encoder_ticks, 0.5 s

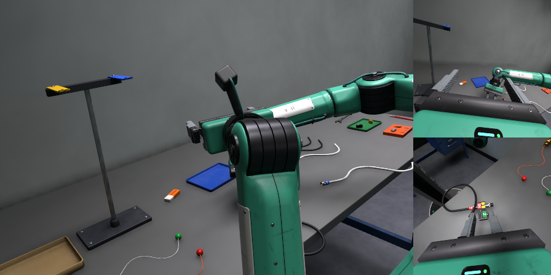R joints 87 -8 -104 48 -38 82 -100, 565 193 906, -59 38 -71, 54 84 1, 30. L joints 16 35 31 143 -115 76 9, 483 346 1177, 92 -39 -10, -38 -92 8, 110. Torso joints 598. Camera 17 700 1351, 78 -53 -33, -58 -81 -9
3037,1957,864,2593,1616,2985,907,30,2228,2445,2400,3676,740,2917,2154,110,598

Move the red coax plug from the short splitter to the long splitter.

3017,1955,857,2616,1604,2953,916,30,2228,2445,2400,3676,740,2917,2154,110,598
